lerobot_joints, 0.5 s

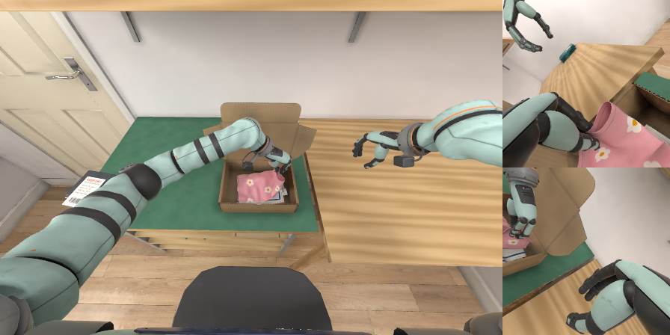R joints 37 96 -27 131 92 -67 60, 429 -299 240, 0 0 -100, 97 26 0, 28, tips 12 19 104, 18 60 105, 4 59 105. L joints 65 21 -54 81 100 -70 -12, 470 -95 118, -1 -11 -99, 0 99 -11, 0, tips 10 -32 106, 18 -38 104, 6 -42 106. Torso joints 255. Base. Camera 131 -1 593, 60 1 -80, 2 -100 0
{"right_j1.pos": 37.3, "right_j2.pos": 95.6, "right_j3.pos": -27.3, "right_j4.pos": 130.9, "right_j5.pos": 91.5, "right_j6.pos": -67.0, "right_j7.pos": 59.6, "right_grip.pos": 35, "right_thumb_x.pos": 12.5, "right_thumb_y.pos": 18.7, "right_thumb_z.pos": 104.3, "right_index_x.pos": 17.8, "right_index_y.pos": 59.6, "right_index_z.pos": 105.1, "right_middle_x.pos": 3.6, "right_middle_y.pos": 59.4, "right_middle_z.pos": 105.5, "left_j1.pos": 65.3, "left_j2.pos": 20.8, "left_j3.pos": -54.3, "left_j4.pos": 81.0, "left_j5.pos": 99.9, "left_j6.pos": -70.0, "left_j7.pos": -12.1, "left_grip.pos": 0, "left_thumb_x.pos": 9.8, "left_thumb_y.pos": -31.6, "left_thumb_z.pos": 105.8, "left_index_x.pos": 17.8, "left_index_y.pos": -38.1, "left_index_z.pos": 104.1, "left_middle_x.pos": 5.9, "left_middle_y.pos": -41.6, "left_middle_z.pos": 106.5, "t1.pos": 254.8, "forward.pos": 0.0, "left.pos": 0.0, "turn_left.pos": 0.0}

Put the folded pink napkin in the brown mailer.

{"right_j1.pos": 37.3, "right_j2.pos": 95.5, "right_j3.pos": -27.3, "right_j4.pos": 130.9, "right_j5.pos": 91.5, "right_j6.pos": -66.9, "right_j7.pos": 59.5, "right_grip.pos": 36, "right_thumb_x.pos": 12.4, "right_thumb_y.pos": 18.9, "right_thumb_z.pos": 104.4, "right_index_x.pos": 17.8, "right_index_y.pos": 59.5, "right_index_z.pos": 105.1, "right_middle_x.pos": 3.7, "right_middle_y.pos": 60.2, "right_middle_z.pos": 104.9, "left_j1.pos": 58.1, "left_j2.pos": 18.1, "left_j3.pos": -51.9, "left_j4.pos": 77.4, "left_j5.pos": 98.1, "left_j6.pos": -62.7, "left_j7.pos": -23.9, "left_grip.pos": 0, "left_thumb_x.pos": 15.4, "left_thumb_y.pos": -59.5, "left_thumb_z.pos": 94.0, "left_index_x.pos": 15.8, "left_index_y.pos": -24.5, "left_index_z.pos": 97.2, "left_middle_x.pos": 3.9, "left_middle_y.pos": -31.5, "left_middle_z.pos": 101.2, "t1.pos": 254.8, "forward.pos": 0.0, "left.pos": -0.2, "turn_left.pos": 0.0}
